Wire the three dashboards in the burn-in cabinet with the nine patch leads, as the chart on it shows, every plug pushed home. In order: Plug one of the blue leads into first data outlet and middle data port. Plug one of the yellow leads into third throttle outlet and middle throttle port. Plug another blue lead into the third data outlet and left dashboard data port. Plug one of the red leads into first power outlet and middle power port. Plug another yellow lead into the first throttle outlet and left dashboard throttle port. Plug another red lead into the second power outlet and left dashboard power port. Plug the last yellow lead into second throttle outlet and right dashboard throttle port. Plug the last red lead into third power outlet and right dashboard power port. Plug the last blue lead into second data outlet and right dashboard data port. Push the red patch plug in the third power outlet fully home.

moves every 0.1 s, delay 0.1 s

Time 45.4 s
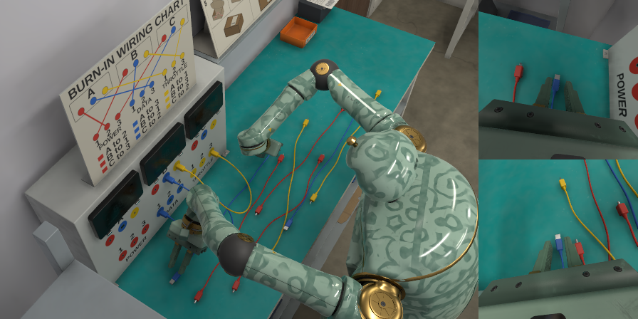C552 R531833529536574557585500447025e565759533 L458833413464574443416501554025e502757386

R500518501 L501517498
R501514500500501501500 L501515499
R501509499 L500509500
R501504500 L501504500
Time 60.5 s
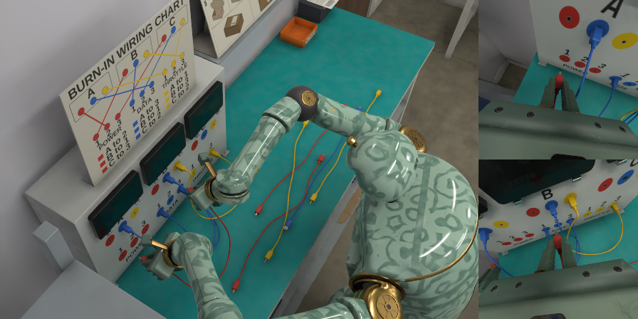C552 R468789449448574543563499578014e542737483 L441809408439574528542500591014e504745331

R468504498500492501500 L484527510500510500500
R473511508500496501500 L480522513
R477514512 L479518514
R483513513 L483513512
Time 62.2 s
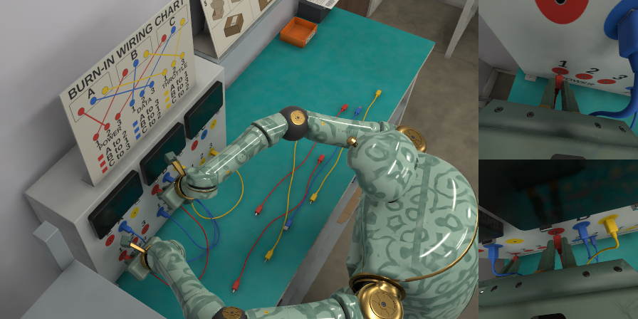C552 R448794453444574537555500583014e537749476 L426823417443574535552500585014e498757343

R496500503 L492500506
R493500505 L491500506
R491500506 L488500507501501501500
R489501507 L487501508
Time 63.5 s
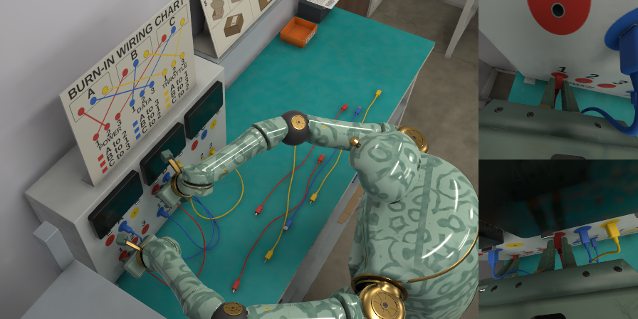C552 R447794454445575536555500583014e536751475 L424823418444575535553500585014e497759346

hold
R502499499
R502498499 L502497499
R504496498 L504494497
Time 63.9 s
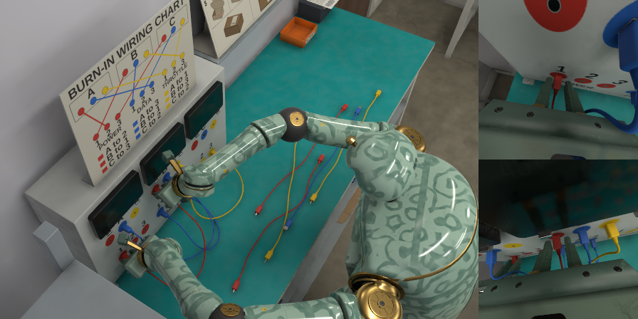C552 R447795455444574537555500583025e536750476 L424824419443574535553500585025e497758345

R507491496 L508489495
R513484492 L515480491500499500500
R518479490 L520473489500497500500
R525481493500503500500 L522470489500493500500
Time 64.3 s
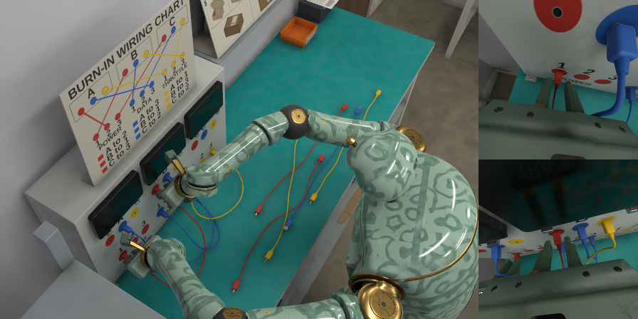C552 R450792453444574537555500583025e537747477 L428819416443574535552500585025e499755341

R530487498500506500500e507483512 L520469491500488500500e509474494
R535494505500508500500 L519468493500485499500e508472499
R539499510500510500500 L519469495500483499500e508473506
R538501516500512500500 L520470495500482500500
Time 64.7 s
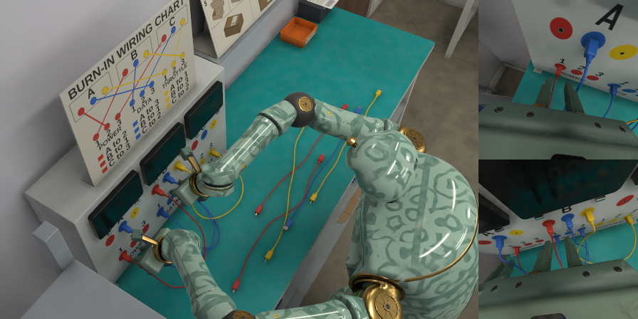C552 R461786451446574540560500580025e541739481 L436807412438574527540500592025e503745337

R535503522500512499500 L520474495499482500500
R530503528500512499500 L523483495499481500500
R528503532500512499500 L527493495500481500500
R527503534500512499500 L530503495500482500500
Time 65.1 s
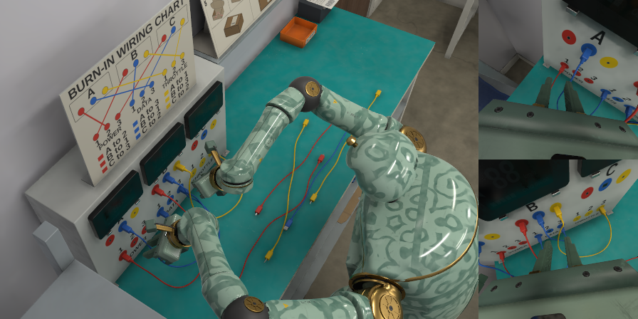C552 R476787460453574548572501569025e545734489 L444797410434574510515500599025e506735340

R526502534500512499500 L532509495500482500500
R526502534500512500500e512496524 L533512496499482500500
R526502534500512500500e512498524 L533513496499482499500
R526502533500512500500 L533513496500482499500
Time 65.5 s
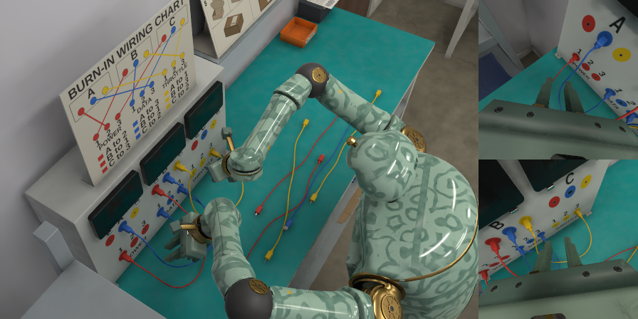C552 R486788473462574555583501556025e550731499 L457800408433574493489500599025e507730347

R524502530500511499500 L531511496500483500500
R519501523500508499500 L524508496500487500500
R513501516500506500500 L516506497499492500500
R506500508 L508503499500496500500
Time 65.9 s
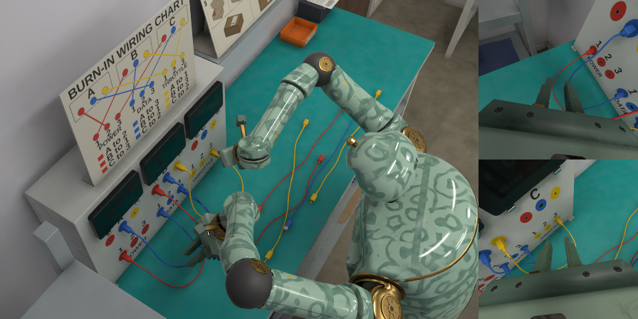C552 R496789486471575560590500543025e555730508 L469804407437574478466500594025e507729356

hold
L501500500500500499500
hold
hold
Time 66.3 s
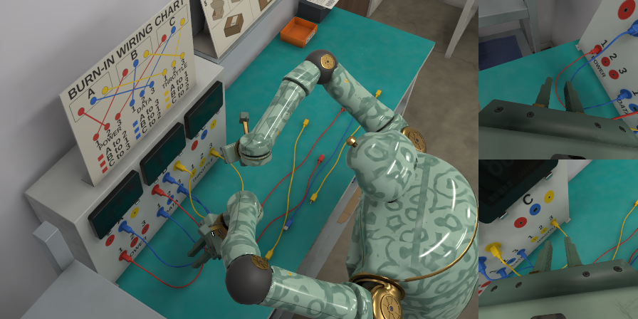C552 R497789488472574561591501541025e556730509 L471805406438574475463500593025e507729357

B500500499
B497497490
B493493473
R503499501500500500500 B488489454
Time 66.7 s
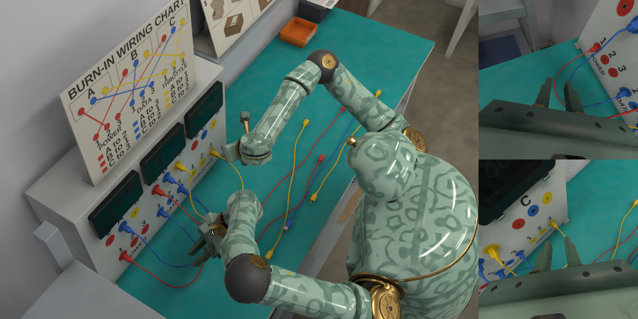C552 R499789490474574561592500539025e557730510 L472806409438575476465500594025e507729358

B484487442
B483486438
B485487443
B488489455
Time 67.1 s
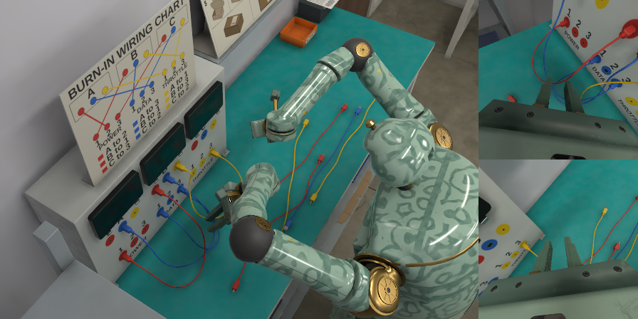C552 R523789512484574565597500524025e581730521 L483805437434574487481500598025e508729379

B493493472
hold
hold
hold
